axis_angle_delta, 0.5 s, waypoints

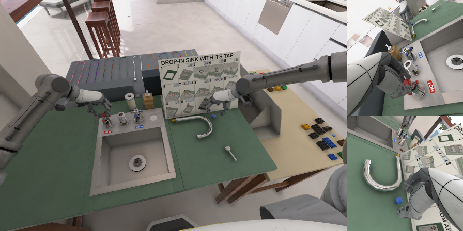R 596 -339 896, 0 -1 -100, 50 86 0, 51, tips 13 17 134, 25 84 135, 7 85 135, -11 43 71. L 663 215 942, 0 0 -100, -26 97 0, 13, tips 16 -35 134, 26 -64 136, 7 -64 135, -11 -47 60. Base. Head -12 50. Camera 132 -17 1496, 63 -13 -77, -21 -98 0

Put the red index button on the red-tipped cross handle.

right position: 0.0 0.0 0.0; gripper: 5.2; thumb: 0.0 0.0 0.0; index: 0.0 0.0 0.0; middle: 0.0 0.0 0.0; ring: 0.0 0.0 -0.1
left position: 0.0 0.0 0.0; gripper: 1.7; thumb: 0.0 0.2 0.0; index: 0.0 -0.1 0.0; middle: 0.0 -0.2 0.0; ring: 0.0 0.0 0.0
base: 0.0 0.0 0.0
head: -0.1 -0.1
